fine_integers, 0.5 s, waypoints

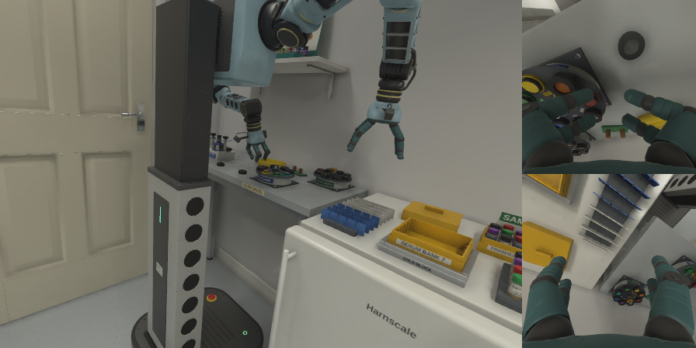R 276 -415 1051, 14 9 -99, -51 86 1, 112, tips 19 -66 131, 19 66 131, -19 66 131, -19 -66 131. L 271 44 911, 25 -9 -96, 35 94 0, 33, tips 19 24 109, 19 -25 110, -19 -24 109, -19 25 110. Base. Camera -474 -713 1130, 69 68 -25, 72 -69 11
27557,-41546,105095,-7797,28722,786,11170,1858,-6589,13114,1857,6573,13120,-1857,6575,13119,-1857,-6574,13120,27149,4435,91124,5124,28309,-700,3324,1854,2449,10949,1857,-2494,10979,-1857,-2398,10891,-1857,2462,10955,0,0,0

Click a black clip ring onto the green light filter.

27566,-41519,105096,-7798,28724,761,11170,1858,-6583,13117,1857,6567,13123,-1857,6567,13123,-1857,-6567,13123,24767,8279,86543,7412,27857,-988,3321,1854,2434,10942,1857,-2503,10970,-1857,-2354,10951,-1857,2496,10969,3,1,-1
